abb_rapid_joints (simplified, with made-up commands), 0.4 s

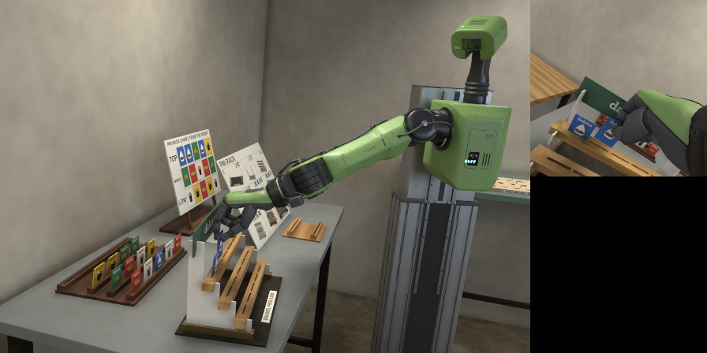R joints 18 62 84 -100 83, 413 -693 183, -1 -37 -93, -20 -91 37, 0, tips 21 48 121, 21 60 126, 5 34 76, -9 33 67. Torso joints 666. Base. Camera 1369 -675 552, -97 6 -23, 5 100 7
MoveAbsJ [17.9,61.9,83.8,-100.1,82.8], v10, fine, tool0;
g_MoveTo 0.0;
Set_thumb [20.8,48.3,120.9];
Set_index [21.0,60.1,125.6];
Set_middle [5.3,34.3,76.2];
Set_ring [-8.9,32.7,67.1];
Set_torso [666.2];
Set_base [0.0,0.0,0.0];

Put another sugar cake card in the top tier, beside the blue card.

MoveAbsJ [17.6,61.6,83.7,-99.9,83.1], v10, fine, tool0;
Set_thumb [21.7,54.7,118.1];
Set_index [20.6,52.9,122.8];
Set_middle [5.3,33.9,76.9];
Set_ring [-9.6,32.0,67.5];
